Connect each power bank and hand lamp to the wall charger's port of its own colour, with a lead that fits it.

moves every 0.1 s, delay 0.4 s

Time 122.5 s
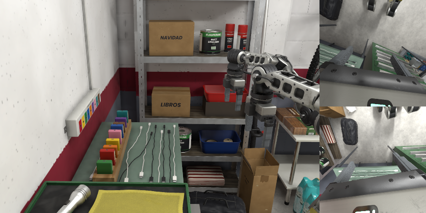C521 R579612550500600500516500401110e639574586 L579609466500600500516500401110e617566406

hold
R500498500 L500498500
R500493500e500493500 L500493500e500493500
R500486500e500486500 L500486500e500485500
R500480500e500480500 L500480500e500480500
R500476500e500478499 L500476500e500479501
R500474500e500477498 L500474500e501478501
R500477500e500478499 L500477500e501479501
R500481500e500480500 L500481500e500480500
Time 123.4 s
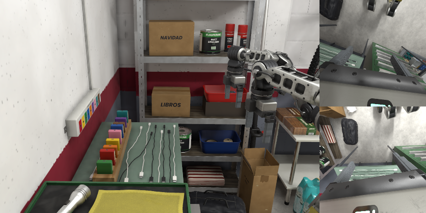C521 R579607550500600500516500401110e639571586 L579605466500600500516500401110e618563406

R500482500e500481501 L500482500e499481500
R500481500e500480501 L500481500e499480500
R500479500e500479500 L500479500e500479500
R500479500e500479500 L500479500e500479500
R500480500e500479500 L500479500e500479500
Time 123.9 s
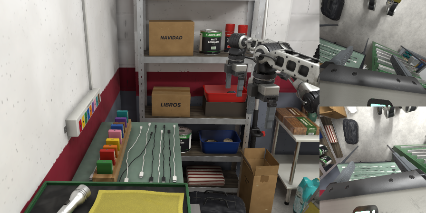C521 R579595550500600500516500401110e639559585 L579592466500600500516500401110e618551407

R500480500e500479500 L500480500e500479500
R500479500e500480500 L500480500e500480500
R500481500e500481501 L500481500e500481499
R500486500e500483502 L500486500e499481498
R500493500e500490502 L500493500e499488498
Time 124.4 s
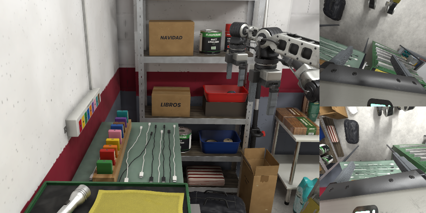C521 R579585550500600500516500401110e639547585 L579582466500600500516500401110e618540406

hold
hold
hold
hold
L500499500500501500460
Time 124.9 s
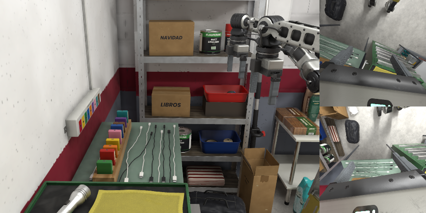C521 R579576550500600500516500401110e639538586 L579574466500600500516500401110e617530406

L501501498500504500460
L502503495500507500460
L504505491499512499460
L505507489499516499500
L505508488499518499500
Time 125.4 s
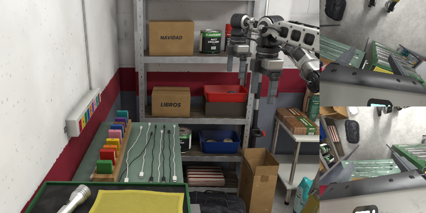C521 R579576550500600500516500401110e639538586 L579574466500600500515500401081e617530406

L505508487499519499500
L506508487498519499500
L506508486498519499500e502503487
L506508487499519499500
L506508487499519499500
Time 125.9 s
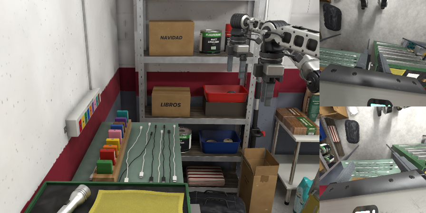C521 R579576550500600500516500401110e639538586 L581577460501600498488499401030e617533400

L506508487499519499500
L505508487499519499500
L506508487499519500500
L506509487498519500500
L506508487498519499500
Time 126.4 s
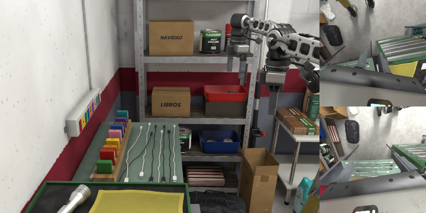C521 R579576550500600500516500401110e639538586 L584581454501600496457497410030e617536393

L505508487499519499500e503505488
L505508487499518499500e504504487
L506508486499518499500
L506508487499519499500
L506508487498519499500
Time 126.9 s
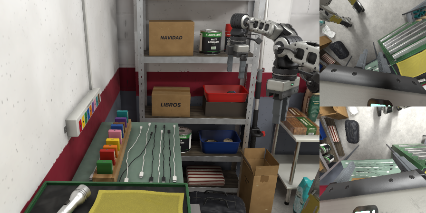C521 R579576550500600500516500401110e639538586 L588586446500600493425495434030e617540386

L505508487498519499500
L505508487499519499500
L506508486499519499500
L506508487499519499500
L506509487499519499500e507505488
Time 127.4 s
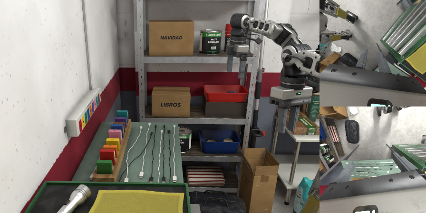C521 R579576550500600500516500401110e639538586 L591591439499600490407495464030e619544379

L506509487498519499500
L506508487498519500500
L505508487499519499500
L505508487499519499500
L506508487499519499500
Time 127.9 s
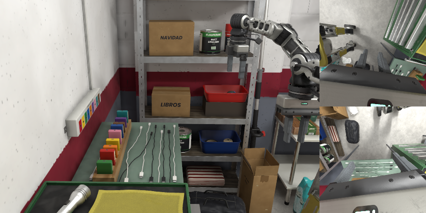C521 R579576550500600500516500401110e639538586 L594595431497599489400497500030e622548371

L506508487499519499500
L506508487499518499500
L504506490499515500500
L503505493499511500500
L502503495499507500500
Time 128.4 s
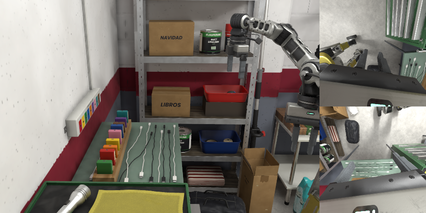C521 R579576550500600500516500401110e639538586 L597600424494599489407498536030e625553364

L501502497499504500500
L501501498500503499500
L501501498500502499500
L500500499500501500500
L500500500
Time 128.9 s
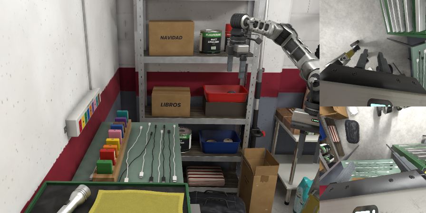C521 R579576550500600500516500401110e639538586 L598603420492599489417500556030e629557360

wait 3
R501501499499500500500
R501501496496501500500
R502502493493502500500e504502502
R503503490491503499500e506502503
R505503486488504499500e506505504
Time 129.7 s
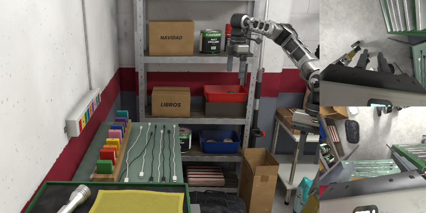C521 R579576550500600500516500401110e639538586 L599603419492599489418500558030e630557359

R506502482485505499500e507508506
R506501479482506498500e507509507
R506499476480507497500e508510507
R506497472477508496500e508513508
R506492469474509495500e508515508
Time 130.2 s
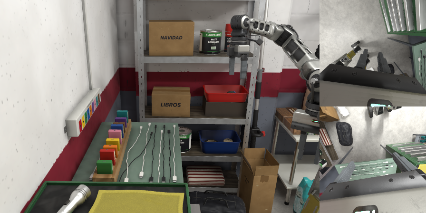C521 R580577545501599486512486402110e641540587 L599603419492599489418500558030e630557359

R506487467471510493500e508515508
R506481466469511491500e507518508
R505475467468511489500e505521508
R503469469466511486500e503521507
R500463472464511482500e502523507
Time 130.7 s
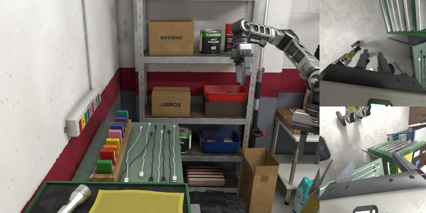C521 R584576531501585448497448415110e646546591 L599603419492599489418500558030e630557359

R498459476463510479500e499525506
R495456481463509476500e497525505
R491455486463507472500e493524503
R487457490464505468500e491523502
R482462494466503464500e487523501
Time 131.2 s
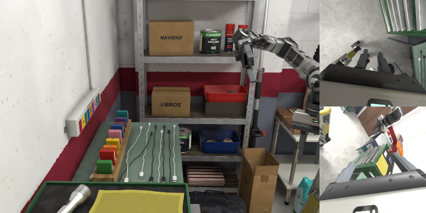C521 R586561514500538408465413464110e648557595 L599603419492599489418500558030e630557359

R478469496468500460500e485520499
R475478494470496457500e483519497
R472489489474494454500e479517495 Le501499500
R467502482478492451500e475514494
R465514475484492449500e473509492
